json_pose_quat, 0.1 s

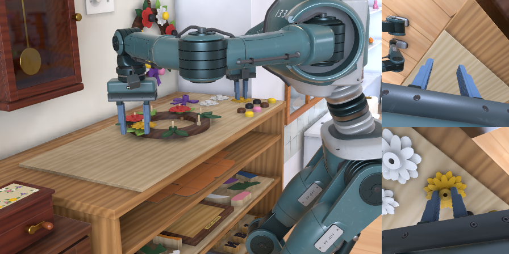R 213 -656 28, 0 0 -100, -91 -41 0, 21. L 477 181 145, 0 0 -100, 100 2 0, 46. Base. Camera 235 1350 492, 9 -96 -28, -100 -8 -4
{"right": {"position": [0.213, -0.656, 0.028], "rotation": [0.000, 0.840, -0.543, 0.001], "gripper": 0.021}, "left": {"position": [0.477, 0.181, 0.145], "rotation": [0.001, 0.700, 0.714, -0.001], "gripper": 0.046}, "base": [0.000, 0.000, 0.000]}

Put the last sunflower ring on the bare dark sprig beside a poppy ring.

{"right": {"position": [0.214, -0.653, 0.042], "rotation": [0.000, 0.840, -0.543, 0.000], "gripper": 0.000}}
